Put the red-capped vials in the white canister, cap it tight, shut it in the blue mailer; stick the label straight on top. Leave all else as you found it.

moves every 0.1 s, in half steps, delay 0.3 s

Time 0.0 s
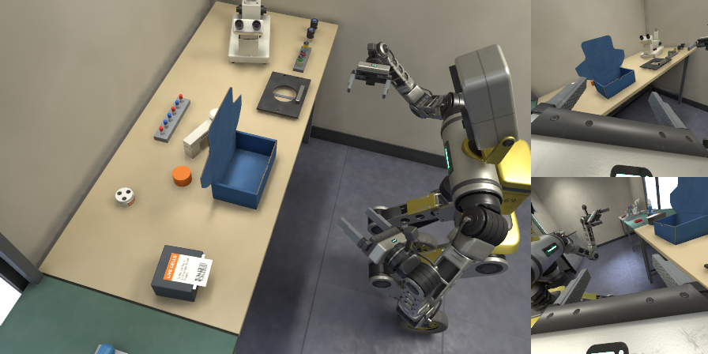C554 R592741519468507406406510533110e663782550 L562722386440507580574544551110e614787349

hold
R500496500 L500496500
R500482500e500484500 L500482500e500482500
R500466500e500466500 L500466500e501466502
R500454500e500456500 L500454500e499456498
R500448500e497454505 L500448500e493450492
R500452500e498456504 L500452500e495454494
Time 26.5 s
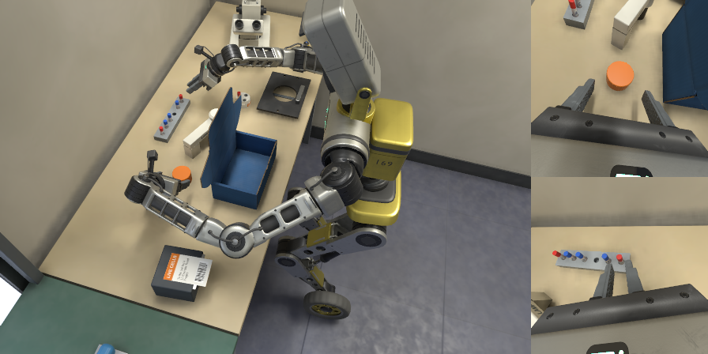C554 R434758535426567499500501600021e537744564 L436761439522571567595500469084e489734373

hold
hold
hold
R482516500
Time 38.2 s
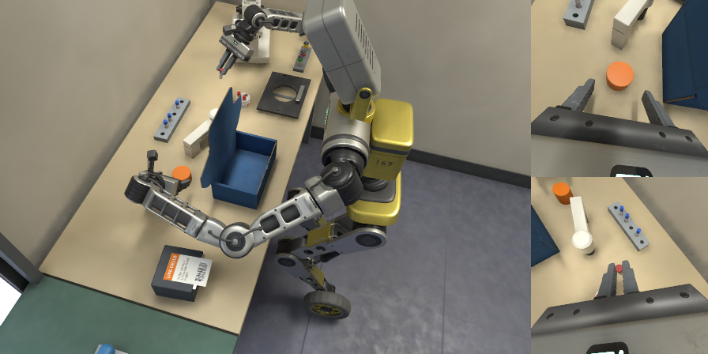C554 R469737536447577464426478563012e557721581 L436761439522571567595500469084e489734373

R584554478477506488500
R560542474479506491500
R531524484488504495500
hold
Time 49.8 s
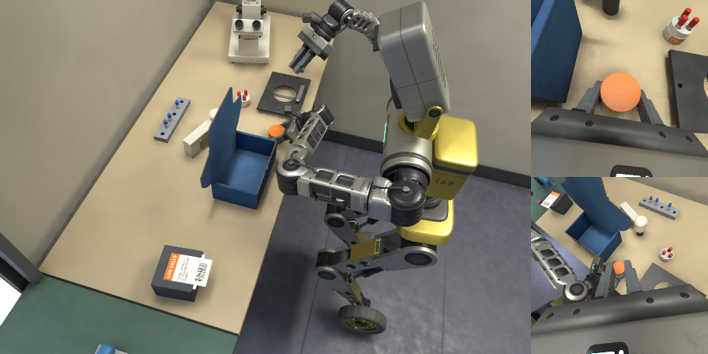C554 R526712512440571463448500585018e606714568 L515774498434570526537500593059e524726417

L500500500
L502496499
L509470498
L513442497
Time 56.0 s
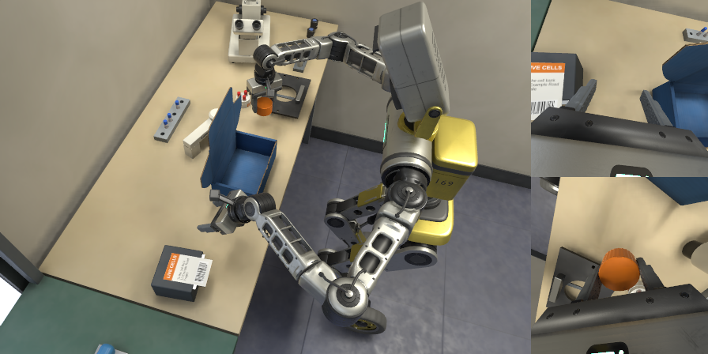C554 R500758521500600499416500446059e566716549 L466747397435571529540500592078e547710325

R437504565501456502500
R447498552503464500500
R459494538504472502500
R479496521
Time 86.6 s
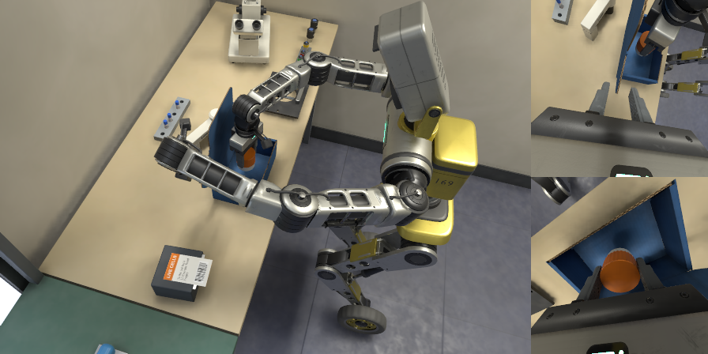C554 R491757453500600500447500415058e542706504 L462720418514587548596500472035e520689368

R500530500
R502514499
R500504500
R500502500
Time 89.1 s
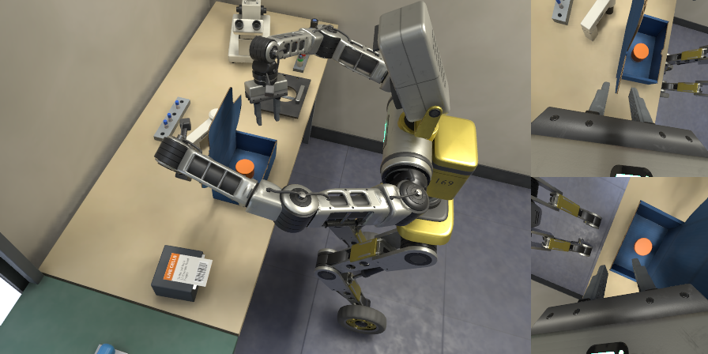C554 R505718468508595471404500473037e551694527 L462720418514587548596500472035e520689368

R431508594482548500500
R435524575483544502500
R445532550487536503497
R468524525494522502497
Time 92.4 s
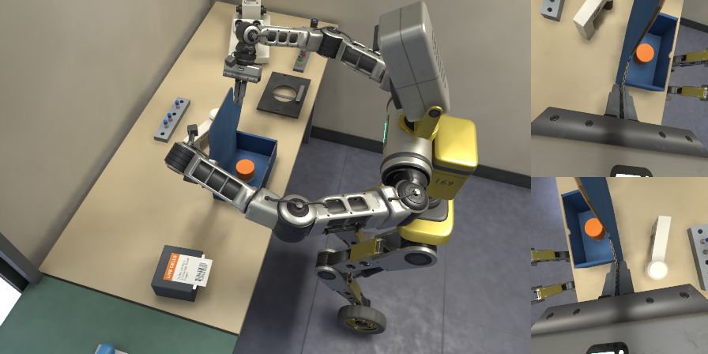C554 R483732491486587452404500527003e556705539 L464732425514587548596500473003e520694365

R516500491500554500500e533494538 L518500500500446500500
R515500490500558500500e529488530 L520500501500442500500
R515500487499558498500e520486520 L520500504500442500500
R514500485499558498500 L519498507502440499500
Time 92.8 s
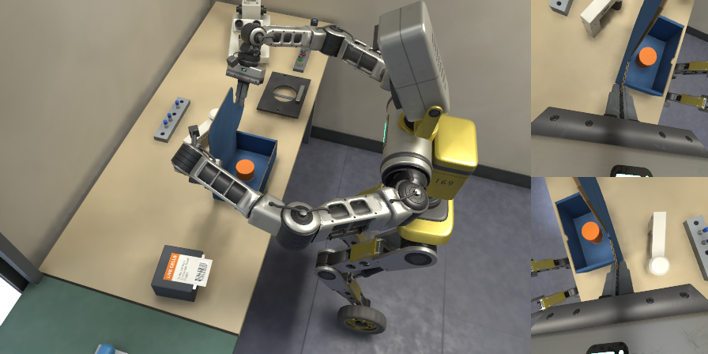C554 R485732491476587456412499547002e562705545 L466732424503587550600500494003e524692355

R511500482499560498500 L518500508502440499500
R508500482499560498500 L516500510502442499500e519468489
R507500481499558498500 L516500512502442499500
R507500481500558500500 L515500514500440500500
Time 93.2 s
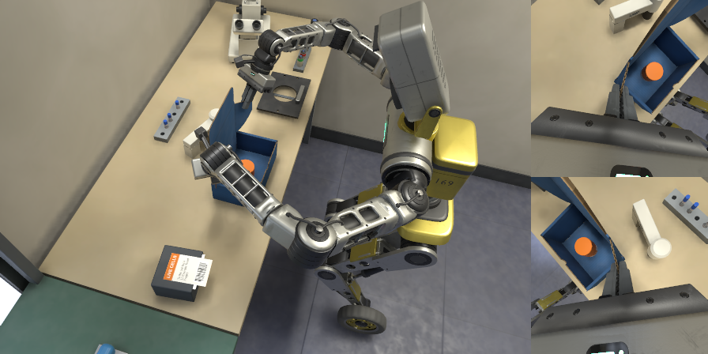C554 R488732488459586471441500581002e565702548 L470732425481587546593500538003e530688347

R504500480500560500500 L513500515500440500500
R501500480499560498500 L512500516502440499500
R500500479500558500500 L512500516502440499500
R503502479500558503500 L514502517503442503500
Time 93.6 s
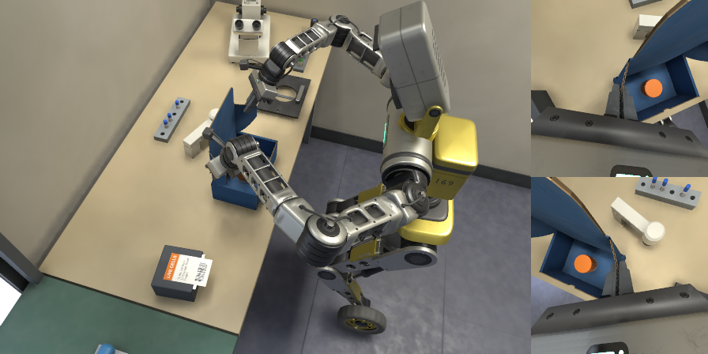C554 R490732484450586491482500598002e561697543 L473732427463587533567500574003e532680348

R516510478499550511500 L523510512506450510500e501470531
R528520478499538520500 L534520505510462518500e506478516
R538534480500520524500 L541532496513478524500
R542544485501506526500 L545542490512494526500
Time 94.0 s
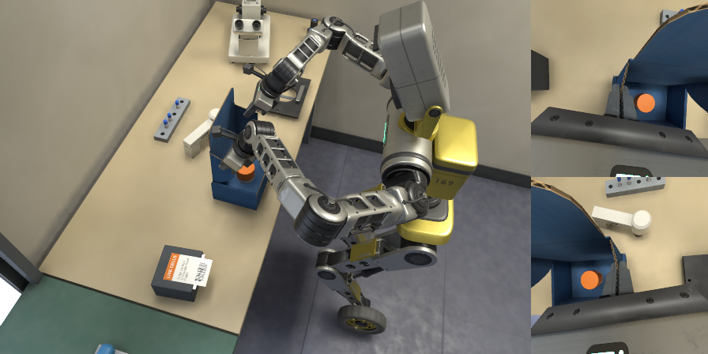C554 R491732480449585513525500597002e554694534 L476732430450585516530500595003e532673356

R538546488503496521500 L536544490510504523500
R529542494503494513500 L525538492506506519500
R516530497501496504500 L512522495502504511500e492526488
L504510499
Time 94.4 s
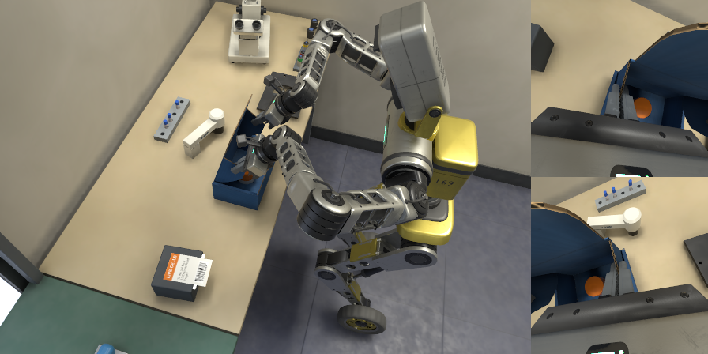C554 R499738476433571523537505593003e554696534 L485739429433573516518495598003e532674353

hold
hold
R498500501500500500500
hold
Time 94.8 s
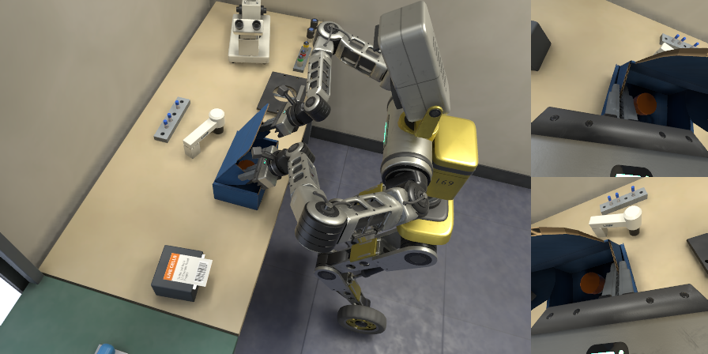C554 R501741476428565523534505594002e554698534 L488742428428567519521495598003e531677352

hold
hold
hold
R500500500498500501522
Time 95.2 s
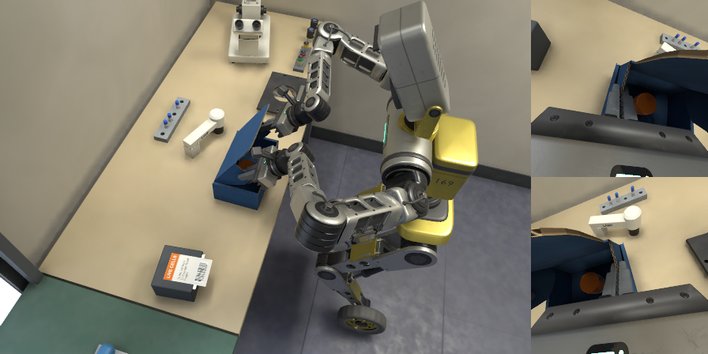C554 R501741476428565523534504594002e554698534 L488742428428567519521495598003e532677352

hold
hold
hold
R504498499499500496500
R521486497496500493500
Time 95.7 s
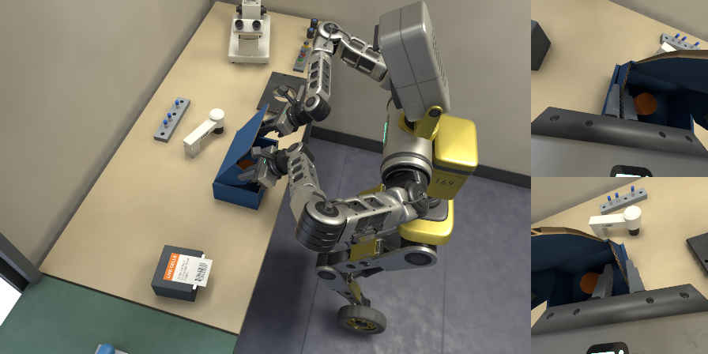C554 R501741476427565523534505594024e554698534 L488742428428567519521495598003e532677352

R538476504493502492507
R541484538483508486500
R535496570470514481511
R526504573456520477500
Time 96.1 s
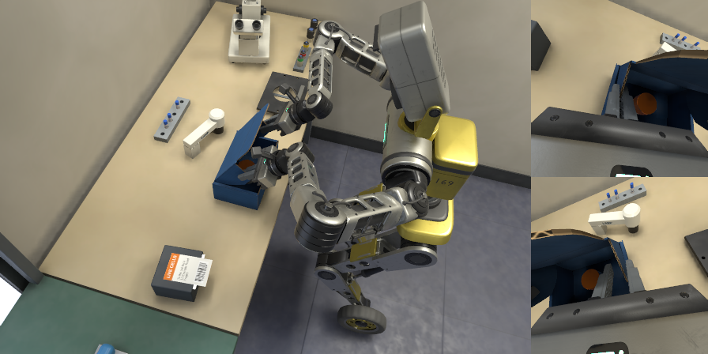C554 R505739475430568522535506594024e554697534 L488742428429567519521495598003e532677352

R515508551445524476514e573528575
R498508515432528477500e559532555
R485506489421530479514e543538534
R479506476416530480500
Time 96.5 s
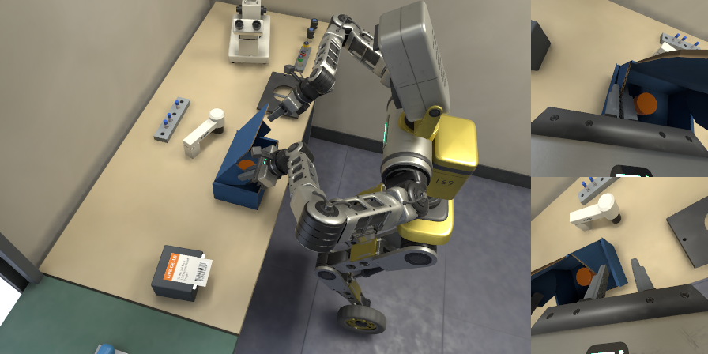C554 R512738489444583506550528582055e570701552 L488742428429567519521495598003e532677352

R479502476415530481514
R479500476415532481500
R477498477418532481512
R477496480420528482500
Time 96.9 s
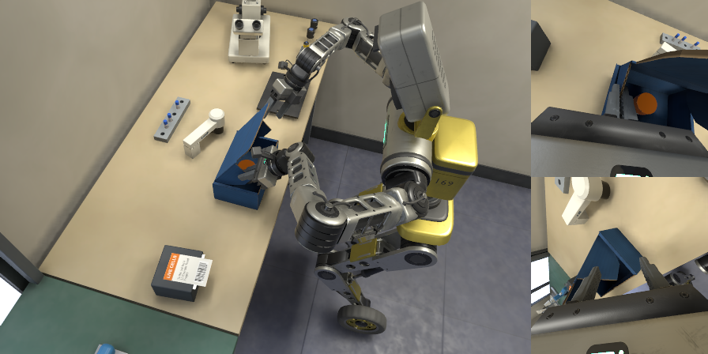C554 R508739485453581465571558539083e579711559 L488742428429567519521495598003e532677352

R477498483430524484500
R476508476451518489500
R474516464473510494500
R473524460490504498500e470514481
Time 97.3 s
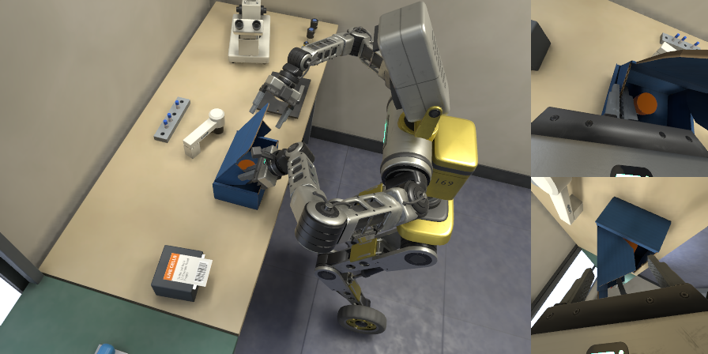C554 R503739481451557434582556487095e586721561 L488742428429567519521495598003e532677352

R474526464498500501496e470510481
R484514479
R496506493500500500500
hold
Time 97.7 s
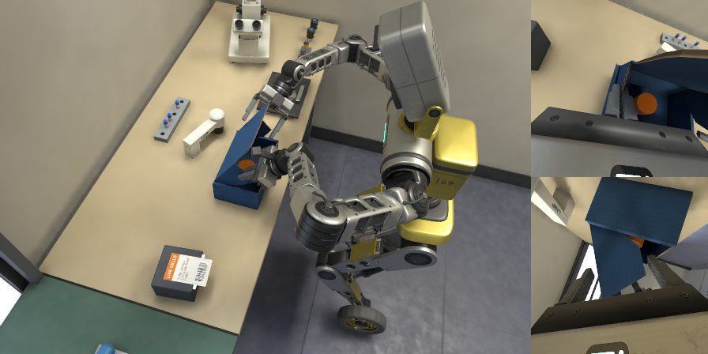C554 R497743473449549429582552476092e581726558 L488742428429567519521495598003e531677352

R500500500500500500481
hold
R500500500500500500496
hold
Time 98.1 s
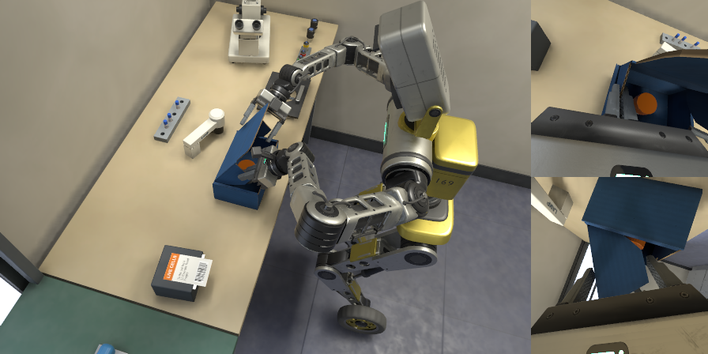C554 R497744472449549429582552476075e580726557 L488742428429567519521495598003e531677352

hold
hold
L499502498502500499521
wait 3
L504494499
L520476496
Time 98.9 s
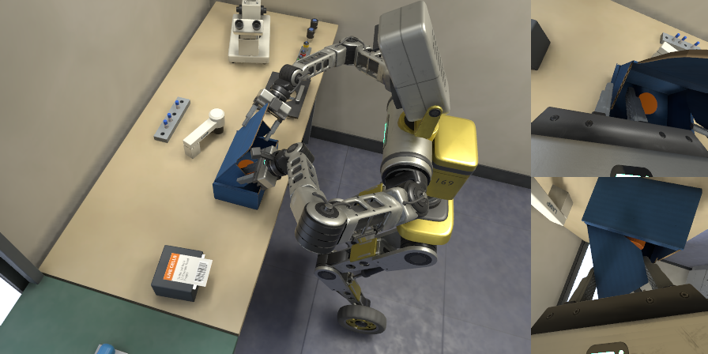C554 R497744472449549429583551476075e580726557 L488742428429568519521495598024e532678351

L529456488499506498496
L507436475496524495500
L474424470495540491495
L445424479494546490500
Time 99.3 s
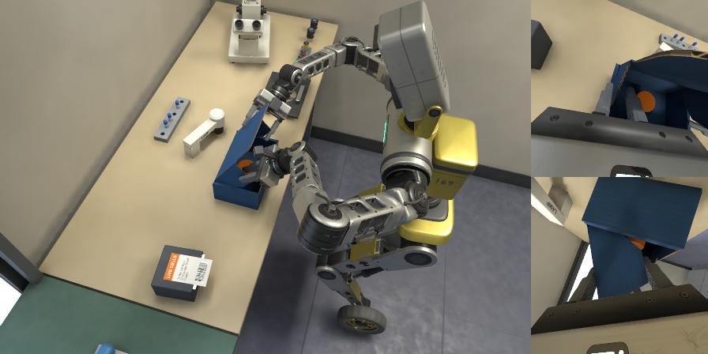C554 R497744472449549429583551476075e580726557 L491737427430568520523495597020e535676348

L429430498493546492496
L442440537492548494500e482482529
L473448579491552492497
L512462609489554494500
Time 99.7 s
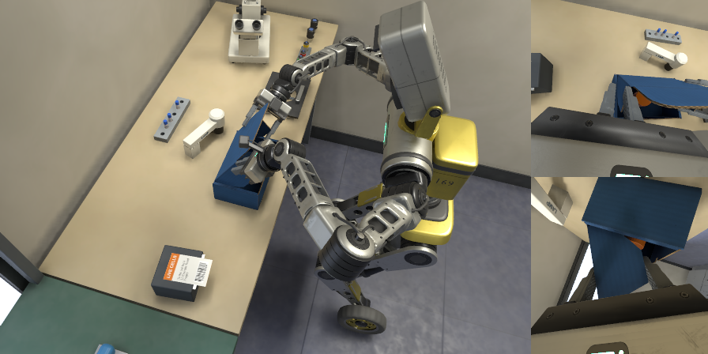C554 R497744472449549429583551476075e580726557 L481721423443574537551496586011e543677337

L544478618489554494500
L561486616488554495500
L567488614488552495500e469484583
L558486598490546498500
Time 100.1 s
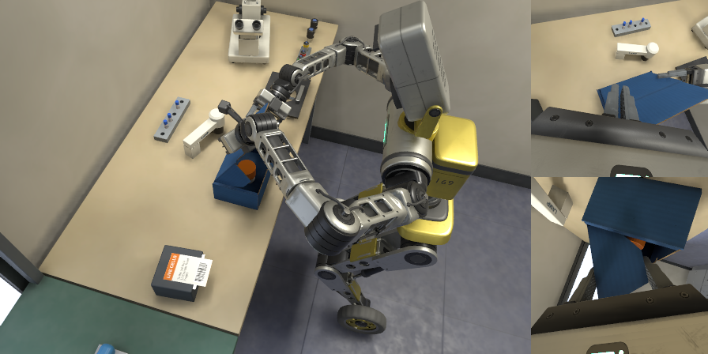C554 R497744472449549429583551476075e580726557 L482713444465580550580498559006e534672352

L546484577492536499504
L535492544496522498504
L530506516499510498500
L527514498501502502497
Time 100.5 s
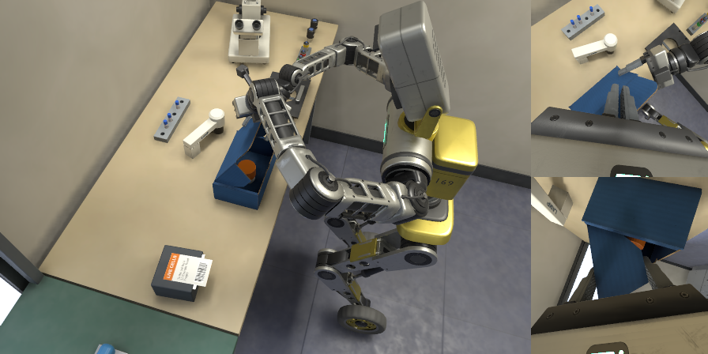C554 R497744472449549429583551476075e580726557 L495710465485584551596500529009e528669369

L526514493505496503500
L525516492507494502500
L525518492508494501500
L523522493510492502500
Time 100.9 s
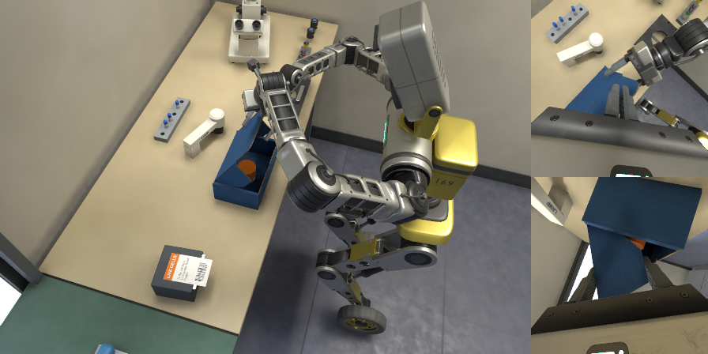C554 R497744472449549429582551477075e580726557 L501712467486584553597500526004e529669368

L523526493511490504500
L523534493511490504500e513494478
L520542493511490504500e512492484
L515546495514488504500
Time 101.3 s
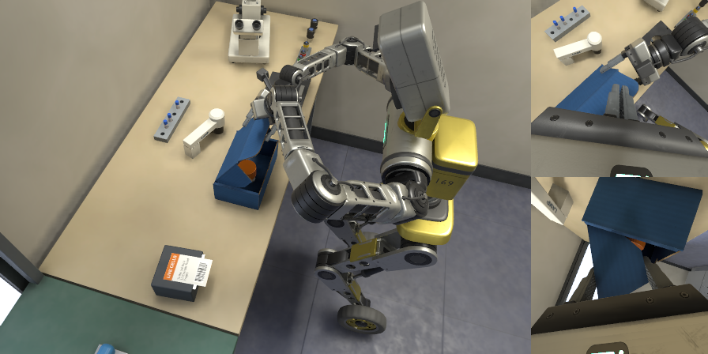C554 R497744472449549429582553477075e580726557 L505715465481580557595501531004e530669364

L507548496515484505500
L497550500517482507500
L491552502518482508500
L484548503518482508500
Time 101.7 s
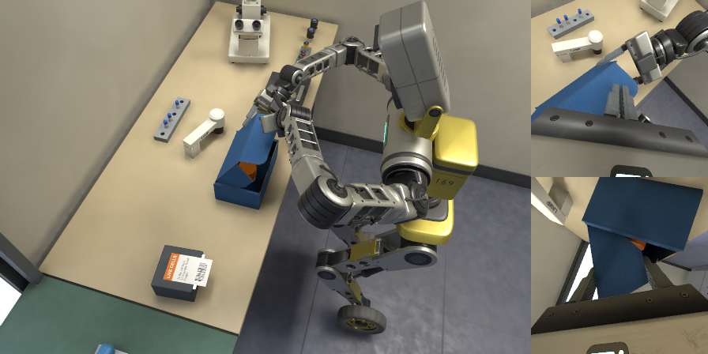C554 R497744472449549429582552477075e580726557 L509724464471571564591500541004e533667359

L476546505518480508500
L465538509518480511500e461574504
L460530511518484511500e468566506
L477518504510492505500
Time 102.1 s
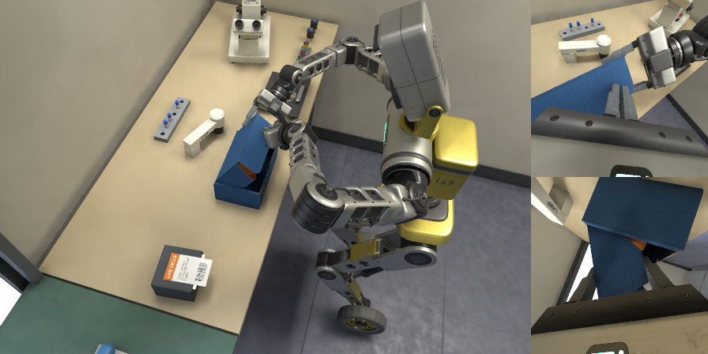C554 R497744472449549429582552477075e580726557 L506732465459560568586500551004e530673360

L500508497497500497500
L507504496
hold
hold
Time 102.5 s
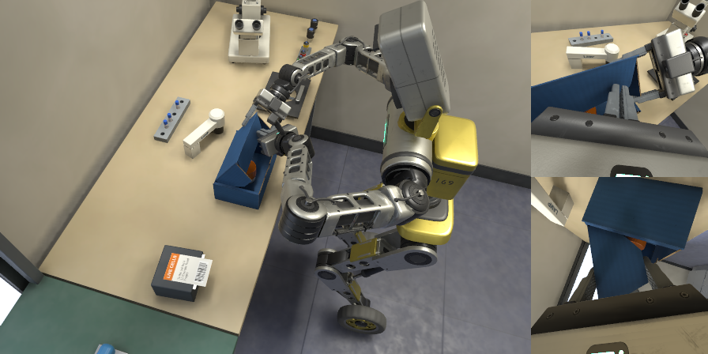C554 R497744472449549429582551476075e580726557 L502737466451552570582500558004e524684360

hold
R506502498500500500511
R511506498502496499500
R510504505507484486500 L499504498
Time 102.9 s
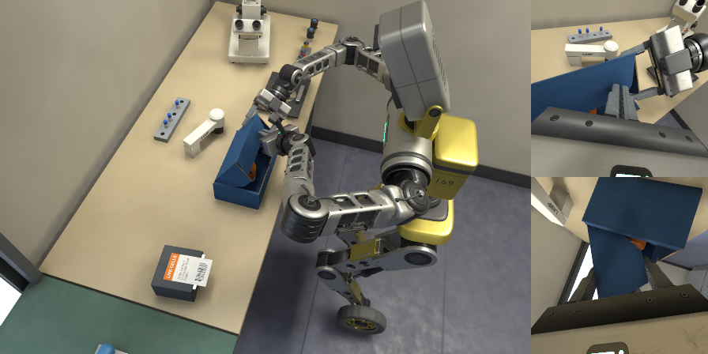C554 R497744472449549430582551476075e580726557 L503737466451553570582500557004e524684360

R510500512513470473500 L499504498
R512498514518462469500 L499506498
R512498514518462471500 L502508499
R510500512519462473500 L503510497499500498500
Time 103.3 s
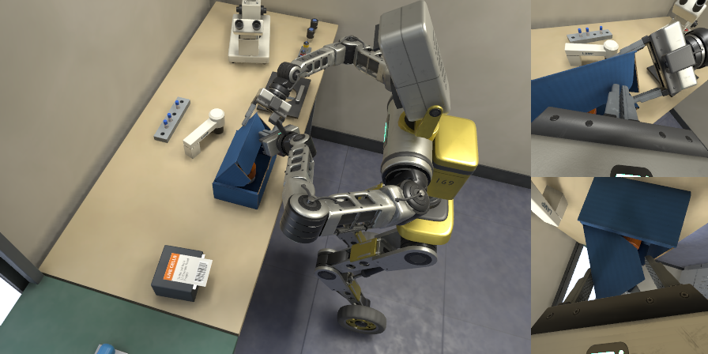C554 R498744473458555427587546485087e579725557 L503737466451553569582500557004e524684360

R512502511520464477500 L506512498
R514512507523472493500 L512520495
R517522504523478509500 L517528496
R515524502520484514500 L516528497
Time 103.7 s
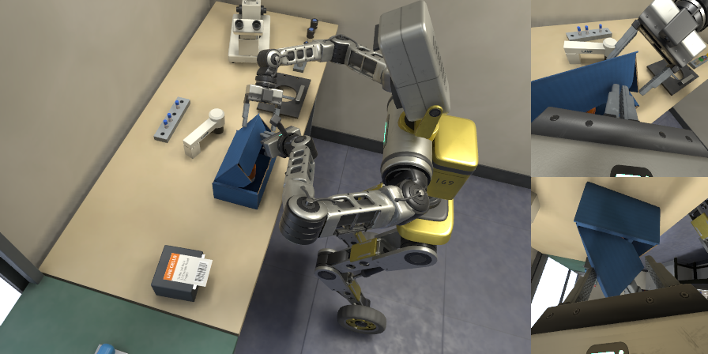C554 R501742476495571430595526519087e566719549 L505739466452553569582500557004e524685360

R513522499516490512500 L510522496e496512501
R510522499512494514500 L507520499
R510524499510496515500 L507520499498500501500
R508524501510496518500 L509520498497502500500
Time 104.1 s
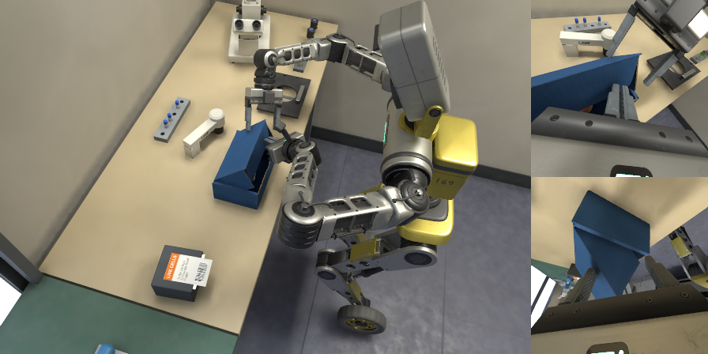C554 R503746477496580440589530533087e565717548 L508745464452554569582499557004e523690360

R508526501510496518500 L509520498
R507526499512496516500 L509518498499502498500
R506526500512498516500 L509514498
R506526500509498516500 L507510499497502500500
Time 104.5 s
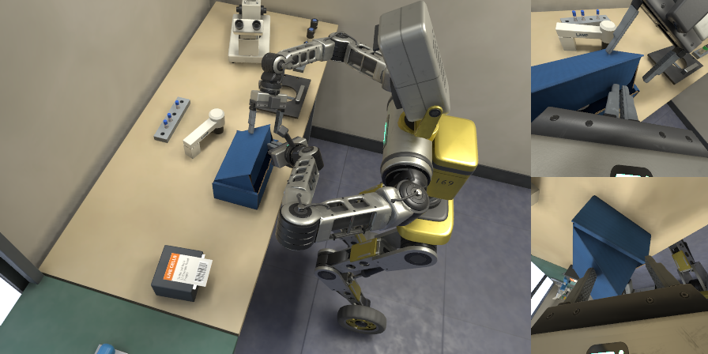C554 R505749477486582445584540537087e568717551 L511749464453555569583500557004e522693360

R506526500508498512500 L504508499
R504520499505500506500 L500504500
R503512500503500500500
L496498501500500500500
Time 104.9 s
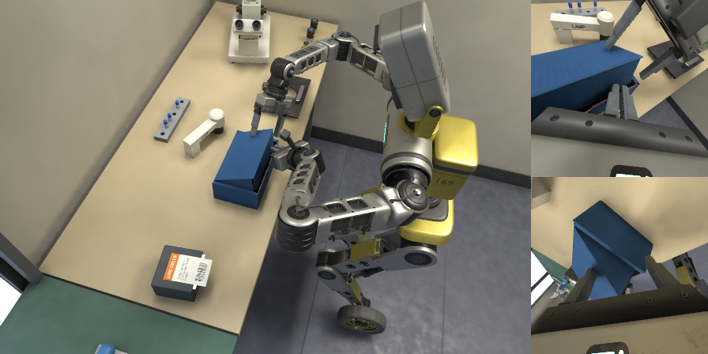C554 R505752477475582449578548540087e571718553 L513752463454557569583500555004e521694360

hold
hold
R503518500504500507500 L513490481e509508477
R503526500506500516500 L520482459501500502513e522510449
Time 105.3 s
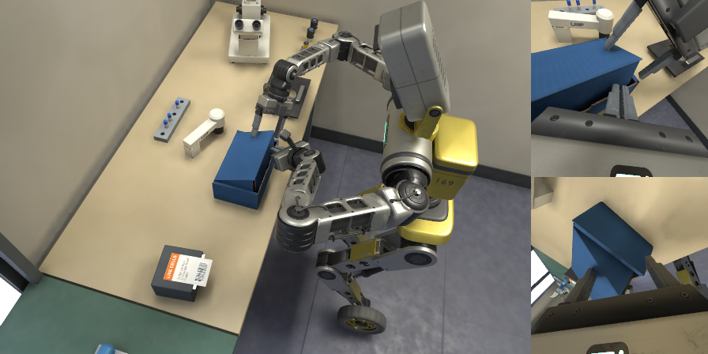C554 R505753477474582449577549540087e572719553 L513752463455557569583499555004e521694360

R501528502509500519500 L493484440500500500500e539502426
R498526501510500521500 L459488432498498501504e550508411
R498524501509500519500 L464494425
R500522503509500516500 L486498430499500498500
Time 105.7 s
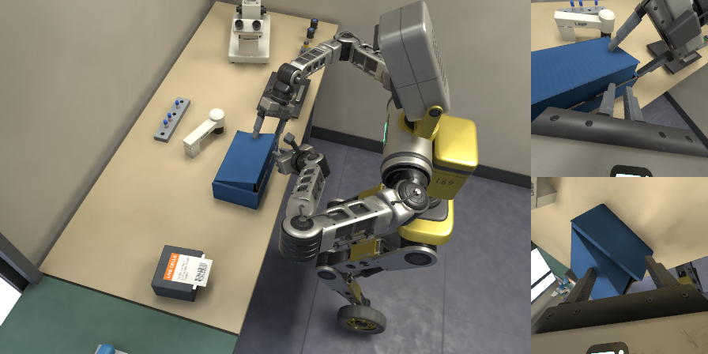C554 R506756477466581452572555542086e574720555 L514749455455557569583500555017e526695350

R500520503509500516500 L500500457
R500518503509500513500
R497516503508500512500
R497516503505500512500
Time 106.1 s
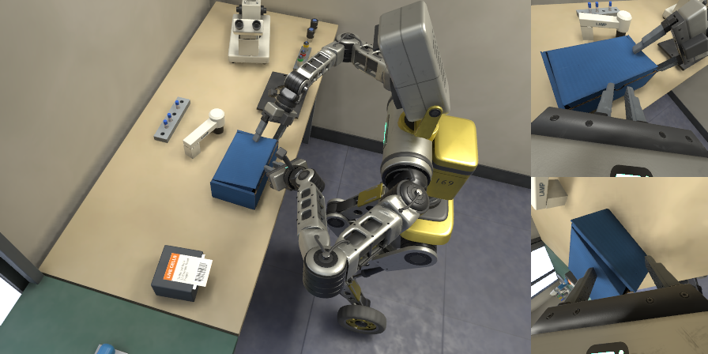C554 R505760477455578457564562546086e576722556 L510748441455557568583500556020e537697335

R497516503505500512500 L500500500
R497516503505500512500
R497516503505500512500
R497516503505500512500
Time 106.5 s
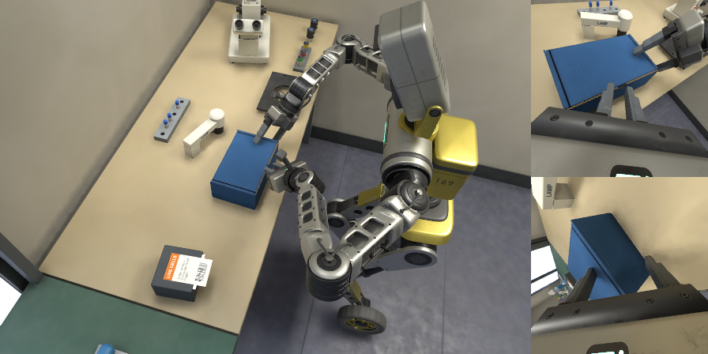C554 R505763477447575460557566548086e578724556 L510749442455558568583500556020e537697335

hold
hold
R501514502503500497500
hold
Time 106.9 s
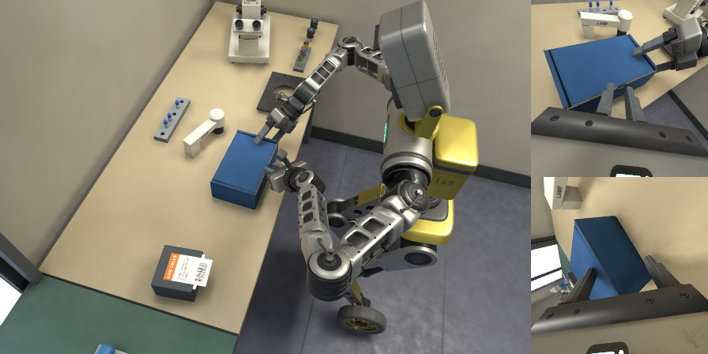C554 R504763477441570461551570549087e579726557 L510748442455558568583500556020e537697335

hold
R502496506e496486501 L490494504518492481500
R504474510503500495482e497474505 L480486507540486460500
R502448509503500497500e495470504 L466484498550480448500
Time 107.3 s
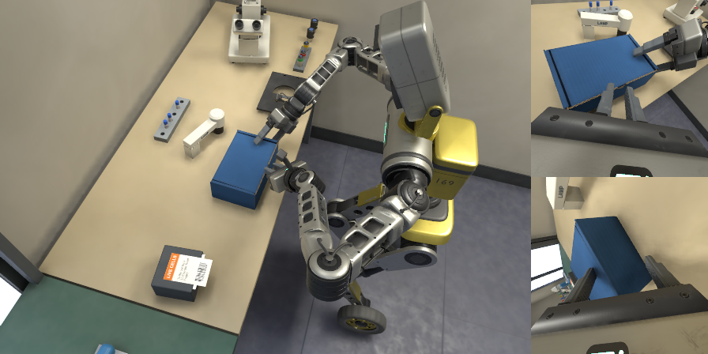C554 R504763477440570461550571549087e580726557 L510749441455558568583500556020e537697335

R500432503503498500476e494462505 L455486481555474444500
R497426497511488501500e483454499 L444492456559466446500
R495428491520478501489 L437502433559462449500
R485436476529466506500 L436512408556462454500
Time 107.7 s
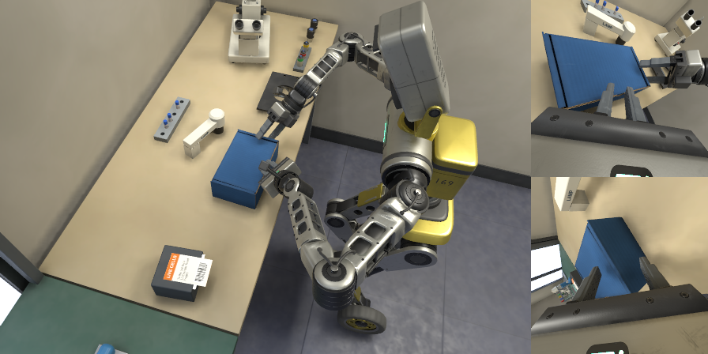C554 R504756479441572462552569551056e579722558 L504746442462549578570459559020e540700331

R473446463538458510488 L437518391549462462500
R464462449540454513500 L445524378542464469500
R459476440539452517488 L454526373537466476500
R455486439537452521500 L464524373532470482500
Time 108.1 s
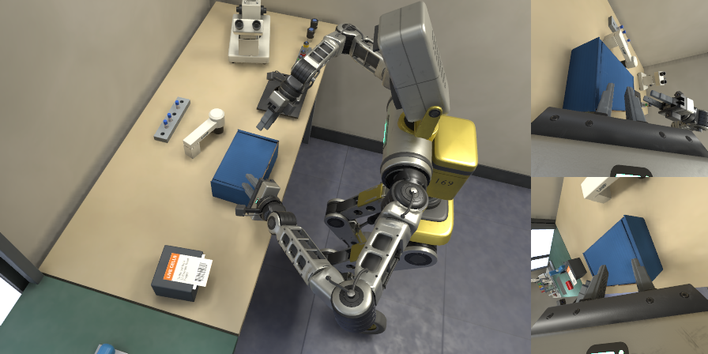C554 R501740474448577465534557575030e569710553 L489748422452527583525414543020e555710321

R452490439535454522490 L471524369528472486500
R452490436534454526500 L478522368525474492500
R451488434529454530500 L481518368523476496500
R453486437525454532500 L485512367521478497500
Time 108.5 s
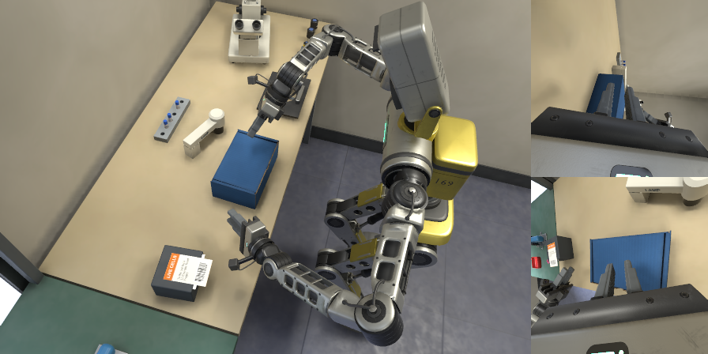C554 R492736463449580468501538593007e559705543 L480753398438517577505403525020e564711316

R456484440522458531500 L491506370521482500500
R462482451518464527500 L497502386517488504500
R473484463513472521504e489486472 L498500412512492505500
R486490481506486513504e496492490 L498498452
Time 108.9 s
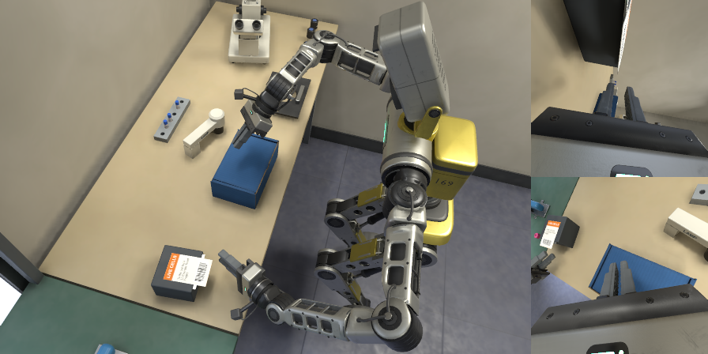C554 R481733447443574466459510591007e549702527 L476756365425505566498400506020e574711314

R496496495501496504497e500500500 L498498486
L500500500500500500500
hold
R500500500
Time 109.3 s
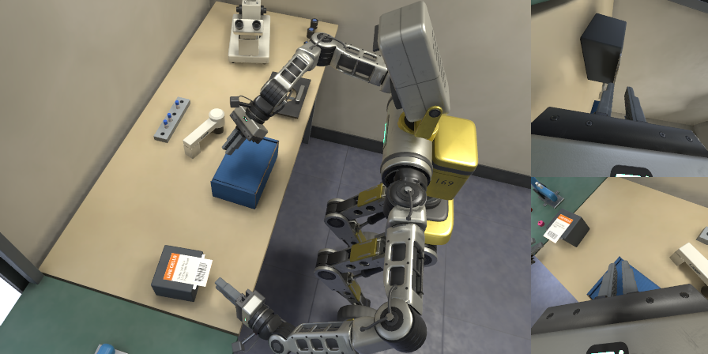C554 R477731442440571463448500585005e548700523 L476756353423500564500400500020e574711313

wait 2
L485508510
L472514519
L467512523
L469504522
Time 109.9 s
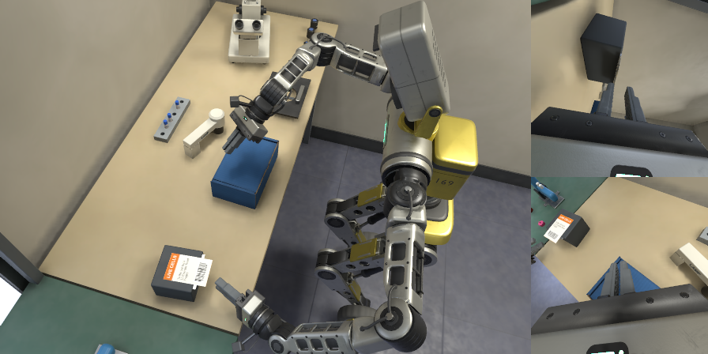C554 R477731442440571463447500585005e548700523 L475756353423500563500400500020e573711314

L470500523
L473500521
L485500513
hold
